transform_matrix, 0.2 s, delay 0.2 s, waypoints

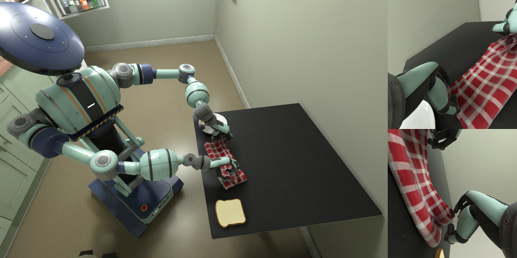R 747 205 60, 75 0 -67, 28 91 31, 18, tips 17 24 107, 17 70 108, 6 44 75, -10 40 66. L 589 358 30, 8 -11 -99, -81 -59 0, 19, tips 17 -23 106, 17 -70 107, 6 -44 74, -10 -40 66. Camera 884 -186 826, -44 50 -75, 78 62 -5
right matrix: -0.603 0.281 0.747 0.747 0.421 0.907 -0.002 0.205 -0.678 0.313 -0.665 0.060; gripper: 0.018; thumb: 0.017 0.024 0.107; index: 0.017 0.070 0.108; middle: 0.006 0.044 0.075; ring: -0.010 0.040 0.066
left matrix: 0.581 -0.810 0.078 0.589 -0.803 -0.586 -0.111 0.358 0.135 0.002 -0.991 0.030; gripper: 0.019; thumb: 0.017 -0.023 0.106; index: 0.017 -0.070 0.107; middle: 0.006 -0.044 0.074; ring: -0.010 -0.040 0.066

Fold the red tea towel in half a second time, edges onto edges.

right matrix: -0.655 0.346 0.672 0.730 0.438 0.898 -0.036 0.186 -0.616 0.271 -0.740 0.104; gripper: 0.019; index: 0.016 0.070 0.108
left matrix: 0.366 -0.930 0.032 0.592 -0.927 -0.368 -0.077 0.355 0.083 -0.001 -0.997 0.069; gripper: 0.039; thumb: 0.015 -0.008 0.118; index: 0.015 -0.085 0.119; ring: -0.010 -0.040 0.065
